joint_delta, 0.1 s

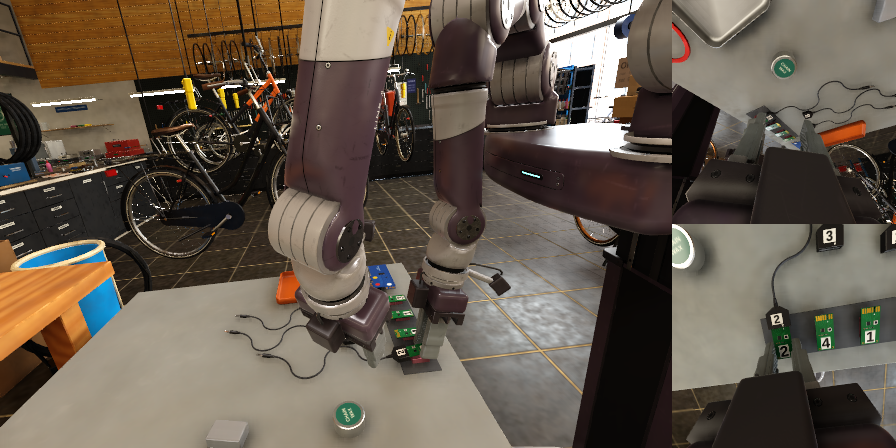R joints -53 49 43 89 41 -13 4, 292 65 31, 21 3 -98, 16 -99 0, 23. L joints 13 39 40 86 46 35 2, 404 174 126, -7 -45 -89, 85 -49 18, 50. Torso joints 834. Camera 375 525 412, 10 -94 -32, -99 -8 -9

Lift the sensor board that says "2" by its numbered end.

R501474496527499497485490
